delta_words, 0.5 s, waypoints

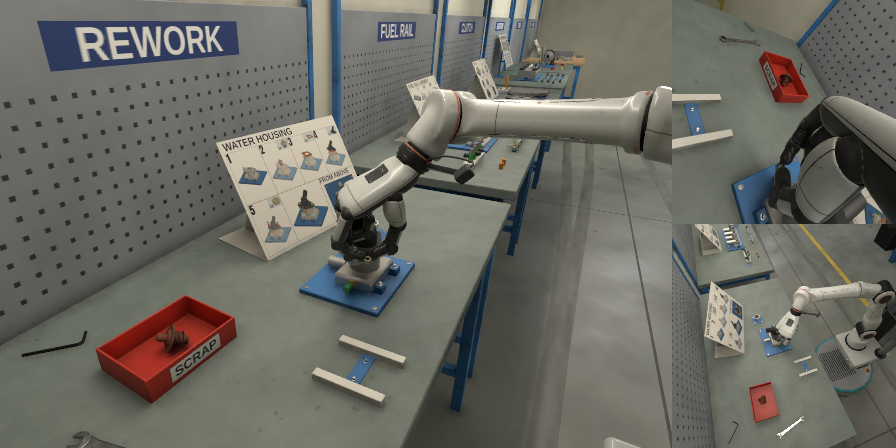R 55 401 693, -2 100 8, -98 0 -18, 0, tips 24 52 155, 26 79 157, 9 63 91, -14 60 81, -31 59 74. Base. Camera 1396, 0 43 90, 100 0 0

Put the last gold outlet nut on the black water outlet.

R left 3 up 20 away 67 ccw 2 tipright 1t501504498i500496498m500500500r500500500l501499501 B500500500
